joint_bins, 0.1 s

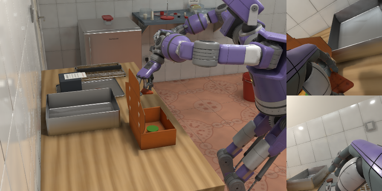R joints 51 99 -52 90 26 55 107, 456 -391 199, 25 87 -43, 86 0 50, 22, tips 15 28 124, 24 65 125, 6 65 125, -10 40 66. L joints 127 28 -103 100 64 -93 109, 567 112 127, 0 0 -100, -79 -62 0, 46, tips 15 -17 124, 24 -77 125, 6 -77 125, -10 -41 59. Torso joints 431. Base. Camera 614 1488 752, -3 -90 -43, -100 3 0

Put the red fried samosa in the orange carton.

128 128 128 128 128 128 128 58 128 128 128 128 128 128 128 128 128 128 128 128 128 128 128 128 128 128 128 82 128 128 128 128 128 128 128 128 128 128 128 128 128 121 137 130
